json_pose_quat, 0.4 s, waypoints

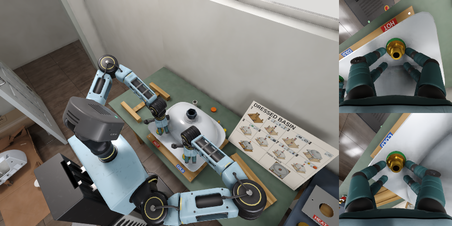R 349 -123 144, 0 0 -100, 70 71 0, 37, tips 19 -27 131, 19 27 131, -19 26 131, -19 -26 131. L 354 102 143, 0 0 -100, 49 87 0, 38, tips 19 27 131, 19 -27 131, -19 -26 131, -19 27 131. Base. Camera 82 -343 1013, 35 47 -81, 73 -68 -7
{"right": {"position": [0.349, -0.123, 0.144], "rotation": [0.002, 0.381, 0.924, -0.001], "gripper": 0.037, "thumb": [0.019, -0.027, 0.131], "index": [0.019, 0.027, 0.131], "middle": [-0.019, 0.026, 0.131], "ring": [-0.019, -0.026, 0.131]}, "left": {"position": [0.354, 0.102, 0.143], "rotation": [0.000, -0.254, -0.967, -0.002], "gripper": 0.038, "thumb": [0.019, 0.027, 0.131], "index": [0.019, -0.027, 0.131], "middle": [-0.019, -0.026, 0.131], "ring": [-0.019, 0.027, 0.131]}, "base": [0.000, 0.000, 0.000]}

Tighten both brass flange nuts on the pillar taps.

{"right": {"position": [0.350, -0.124, 0.144], "rotation": [0.000, 0.390, 0.921, -0.002], "gripper": 0.019, "thumb": [0.019, -0.015, 0.131], "index": [0.019, 0.015, 0.131], "middle": [-0.019, 0.014, 0.131], "ring": [-0.019, -0.015, 0.131]}, "left": {"position": [0.354, 0.102, 0.144], "rotation": [-0.003, -0.263, -0.965, 0.000], "gripper": 0.017, "thumb": [0.019, 0.015, 0.131], "index": [0.019, -0.014, 0.131], "middle": [-0.019, -0.015, 0.132], "ring": [-0.019, 0.015, 0.131]}}
